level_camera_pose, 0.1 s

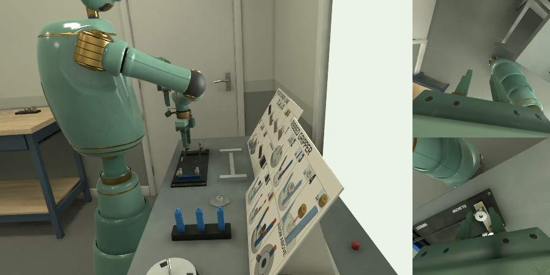R -124 448 1221, 1 100 0, 26 0 96, 34. L -246 335 1581, 0 100 0, 26 0 -97, 40. Base. Camera 508, -3 33 94, 100 8 0
R469612555501600500526500596034 L439584645500600500526500403040 B500500500

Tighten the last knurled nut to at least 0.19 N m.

R469612555501600500481500598034
